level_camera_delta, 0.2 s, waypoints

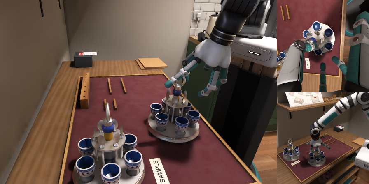R 193 242 545, -19 96 19, 68 26 -69, 60, tips 0 -41 148, 112 -36 130, 22 30 147, -21 30 146, -112 -36 130. Base. Camera 431, 2 45 89, 100 -4 0

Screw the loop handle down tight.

R487501485500489499498t500504499i501500499m500500500r500500500l499500499 B500500500
